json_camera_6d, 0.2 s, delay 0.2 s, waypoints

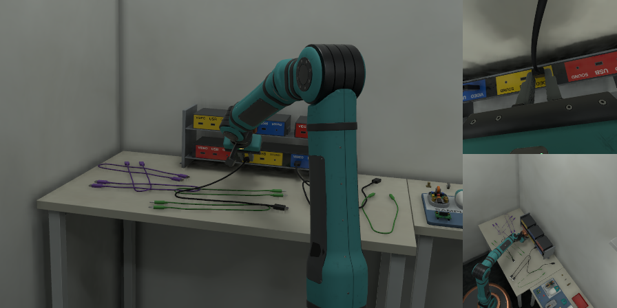R 50 9 1935, 15 44 89, -97 -9 21, 19. Camera 565, 4 -97 -25
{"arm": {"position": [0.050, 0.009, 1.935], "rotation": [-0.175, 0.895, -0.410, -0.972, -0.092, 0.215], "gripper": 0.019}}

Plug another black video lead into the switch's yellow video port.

{"arm": {"position": [0.051, 0.012, 1.940], "rotation": [-0.177, 0.894, -0.412, -0.972, -0.092, 0.218], "gripper": 0.000}}
